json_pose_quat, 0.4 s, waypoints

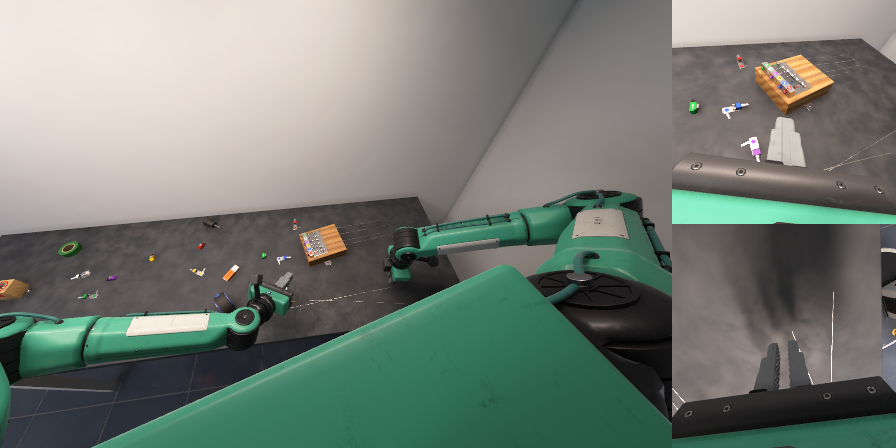R 358 -331 50, 0 0 -100, -93 37 0, 11. L 460 -8 114, 65 -60 -47, -68 -73 0, 0. Base. Head -22 51. Camera 124 -30 761, 58 -23 -78, -38 -93 0
{"right": {"position": [0.358, -0.331, 0.050], "rotation": [0.002, 0.563, -0.826, -0.001], "gripper": 0.011}, "left": {"position": [0.460, -0.008, 0.114], "rotation": [0.189, 0.798, -0.314, 0.479], "gripper": 0.000}, "base": [0.000, 0.000, 0.000], "head": [-0.386, 0.898]}

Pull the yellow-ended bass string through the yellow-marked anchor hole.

{"right": {"position": [0.301, -0.288, 0.026], "rotation": [0.028, 0.549, -0.835, 0.021]}, "left": {"position": [0.460, -0.007, 0.114]}}
